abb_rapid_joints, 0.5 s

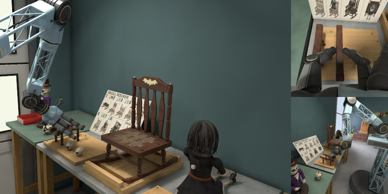R joints -25 57 28 126 48 -61 65, 556 395 88, 71 8 -70, 15 -99 4, 17, tips 0 -22 176, 30 125 157, 0 19 179, -30 124 157. Torso joints 587. Camera 107 -1022 589, 55 81 -21, 83 -55 4
MoveAbsJ [-25.4,57.1,28.2,126.1,48.5,-60.9,65.0], vmax, fine, tool0;
g_MoveTo 17.4;
Set_thumb [0.0,-21.5,176.3];
Set_index [30.3,124.5,157.1];
Set_middle [0.0,19.2,178.8];
Set_ring [-30.3,124.5,157.1];
Set_torso [586.8];

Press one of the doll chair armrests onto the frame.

MoveAbsJ [-25.1,55.7,28.5,126.8,49.2,-60.5,64.5], vmax, fine, tool0;
g_MoveTo 0.0;
Set_thumb [0.0,10.5,158.3];
Set_index [30.3,109.6,169.0];
Set_middle [0.0,-29.8,147.7];
Set_ring [-30.3,109.5,169.0];
